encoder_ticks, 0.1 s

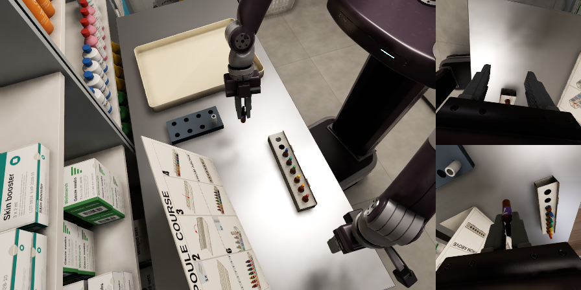R joints -11 35 35 71 34 30 -85, 535 -35 150, 15 31 -94, -92 40 -1, 15. L joints 24 50 22 66 0 42 -128, 512 391 122, 0 1 -100, 97 -24 0, 62. Torso joints 801. Base. Camera 772 361 794, -16 -46 -87, -87 48 -9
1927,2452,2449,2861,2437,2390,1085,15,2320,2614,2298,2797,2044,2527,596,62,801,0,0,2048

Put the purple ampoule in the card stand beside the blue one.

1852,2421,2476,2890,2460,2363,1078,13,2321,2614,2298,2797,2044,2526,595,62,801,0,0,2048
